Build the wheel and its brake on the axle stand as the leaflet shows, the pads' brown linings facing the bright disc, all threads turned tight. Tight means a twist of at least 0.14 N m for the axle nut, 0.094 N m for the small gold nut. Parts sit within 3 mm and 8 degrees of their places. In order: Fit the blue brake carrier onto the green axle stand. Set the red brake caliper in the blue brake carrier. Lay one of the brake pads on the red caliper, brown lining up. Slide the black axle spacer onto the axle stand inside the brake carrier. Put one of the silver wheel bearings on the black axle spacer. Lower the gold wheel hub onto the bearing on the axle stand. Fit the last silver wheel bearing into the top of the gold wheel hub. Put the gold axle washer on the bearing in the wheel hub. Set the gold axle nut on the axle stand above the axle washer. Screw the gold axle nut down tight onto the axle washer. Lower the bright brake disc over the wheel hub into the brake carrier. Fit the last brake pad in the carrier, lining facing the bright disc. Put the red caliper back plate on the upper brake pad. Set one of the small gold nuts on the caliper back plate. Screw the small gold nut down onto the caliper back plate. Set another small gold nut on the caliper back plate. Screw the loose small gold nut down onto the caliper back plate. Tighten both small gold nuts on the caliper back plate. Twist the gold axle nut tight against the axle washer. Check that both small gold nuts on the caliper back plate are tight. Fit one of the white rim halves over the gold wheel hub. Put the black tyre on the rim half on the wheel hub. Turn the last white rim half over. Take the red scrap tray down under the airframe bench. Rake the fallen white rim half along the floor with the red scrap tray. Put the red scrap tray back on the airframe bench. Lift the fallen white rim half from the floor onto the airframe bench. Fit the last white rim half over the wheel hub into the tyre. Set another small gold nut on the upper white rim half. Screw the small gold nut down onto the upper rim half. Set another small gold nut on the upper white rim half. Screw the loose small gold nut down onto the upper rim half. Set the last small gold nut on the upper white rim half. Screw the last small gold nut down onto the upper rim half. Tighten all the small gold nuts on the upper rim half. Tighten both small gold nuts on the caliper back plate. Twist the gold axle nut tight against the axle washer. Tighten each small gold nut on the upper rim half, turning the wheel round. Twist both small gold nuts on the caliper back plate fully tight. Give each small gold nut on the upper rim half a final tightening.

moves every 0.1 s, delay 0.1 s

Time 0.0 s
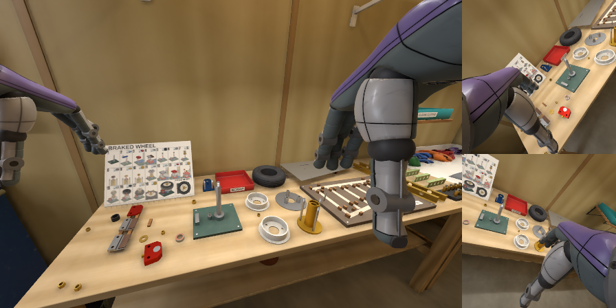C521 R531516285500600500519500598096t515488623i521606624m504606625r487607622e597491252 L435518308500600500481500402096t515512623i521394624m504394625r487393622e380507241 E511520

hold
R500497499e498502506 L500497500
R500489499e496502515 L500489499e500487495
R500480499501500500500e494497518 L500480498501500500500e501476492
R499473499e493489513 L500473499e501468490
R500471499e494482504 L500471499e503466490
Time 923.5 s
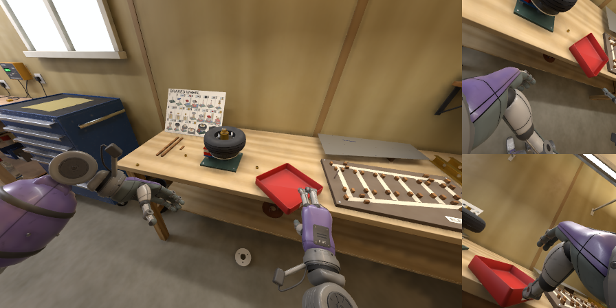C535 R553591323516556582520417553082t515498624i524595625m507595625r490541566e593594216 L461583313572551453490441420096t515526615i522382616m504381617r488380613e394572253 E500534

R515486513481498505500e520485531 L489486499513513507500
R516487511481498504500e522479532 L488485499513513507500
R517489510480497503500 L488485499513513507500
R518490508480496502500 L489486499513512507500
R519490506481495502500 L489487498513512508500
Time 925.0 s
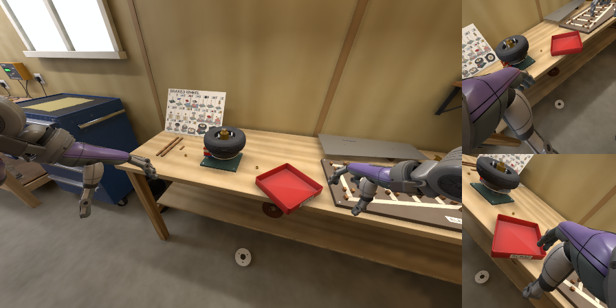C535 R580578322487599507493492599082t515498624i524595625m507595625r490541566e623555231 L441563312514597480444491418096t515526615i522382616m504381617r488380613e385557252 E500534

R506499472501488514500 L489488497512512507500
R505499471502488514500 L489489498512511506500
R505499470503488515500 L493493499507507504500
R504500471503487515500
R503501471503487515500
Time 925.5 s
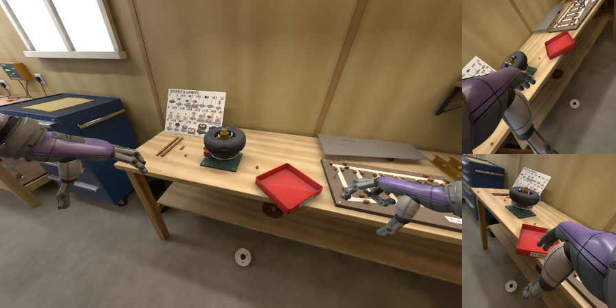C535 R582577307462592504472485595082t515498624i524595625m507595625r490541566e616569217 L435557312500600500429500430096t515526615i522382616m504381617r488380613e382554248 E500534

R502500472503487515500
R503500472502488515500
R503500471502487515500
R502500473503488514500
R502500476503489513500
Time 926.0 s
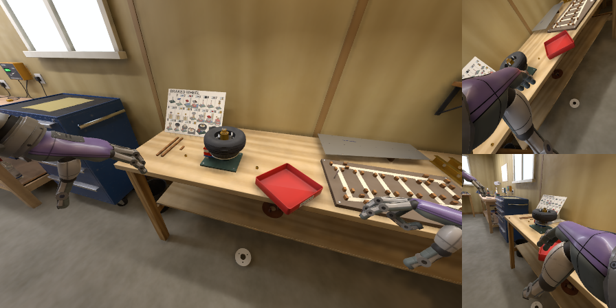C535 R583576292438579498458469586082t515498624i524595625m507595625r490541566e608579209 L435557311500600499429500430096t515526615i522382616m504381617r488380613e383554249 E500534

R501501485501493509500
hold
hold
R499500500
hold
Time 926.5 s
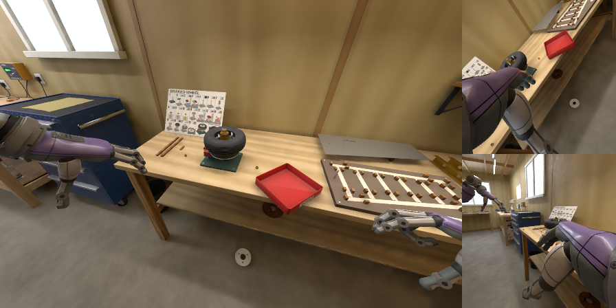C535 R584576285429570494455461580082t515498624i524595625m507595625r490541566e605582208 L435557311500600499429500430096t515526615i522382616m504381617r488380613e383554249 E500534

hold
L499500499
hold
hold
hold
B503500500
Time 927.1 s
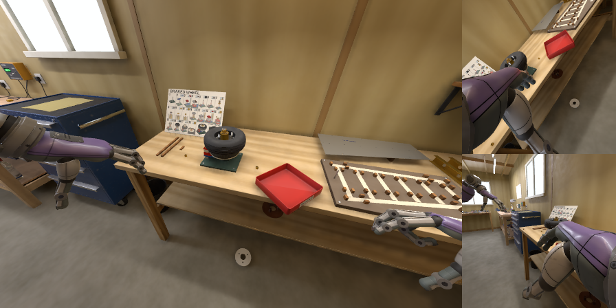C535 R583576285429570493454462580082t515498624i524595625m507595625r490541566e605582208 L435557311500600499429500430096t515526615i522382616m504381617r488380613e382554248 E500534

B511499500
B523498500
R501501503500499500500 L501501503500500500500 B537497500
B549497500
B557496500
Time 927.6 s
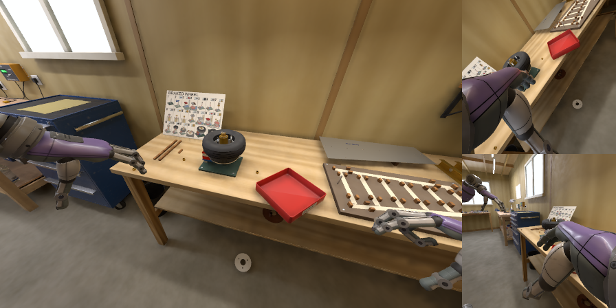C535 R584576285429570493454461580082t515498624i524595625m507595625r490541566e605582206 L435557311500600500429500430096t515526615i522382616m504381617r488380613e382554246 E500534

B563496500
B566495500
B566495500
B566495500
B560496500
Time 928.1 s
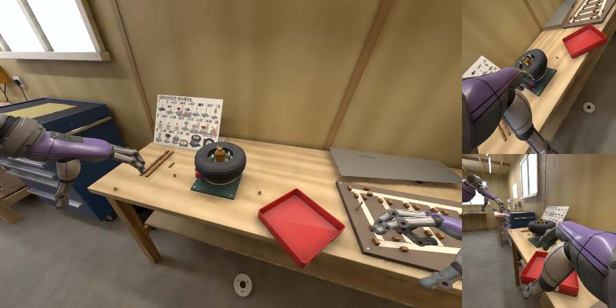C535 R584576285429570493454462580082t515498624i524595625m507595625r490541566e605582205 L435557311500600500429500430096t515526615i522382616m504381617r488380613e382554245 E500534

L499500499 B553497500
B545497500
B533498500
B522498500
hold
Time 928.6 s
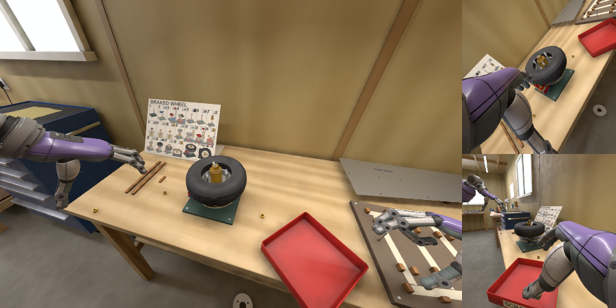C535 R584576285429570493454462580082t515498624i524595625m507595625r490541566e606582206 L435558311500600499429500430096t515526615i522382616m504381617r488380613e382553246 E500534

hold
hold
hold
hold
hold
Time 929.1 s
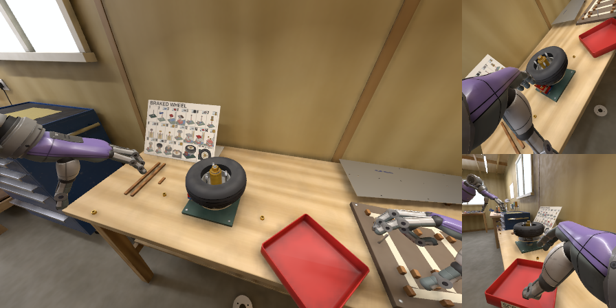C535 R584576285429570493454462580082t515498624i524595625m507595625r490541566e606582208 L435557311500600500429500430096t515526615i522382616m504381617r488380613e382554248 E500534

hold
hold
Rt500506500i500495500m500494501
Rt500512500i500489500m500488501
Rt500512500i500488500m500488500
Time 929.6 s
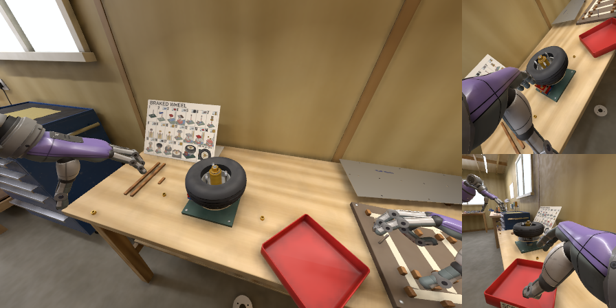C535 R584576285429570493454462580076t515501624i524592625m506591625r490541566e606582208 L435557311500600500429500430096t515526615i522382616m504381617r488380613e382554248 E500534

Rt500512500i500489500m500488500
Rt500511500i500488500m500488500
Rt500510500i500489500m500495500
Rt500508500i500495500m500494500
Rt500503500i500497500
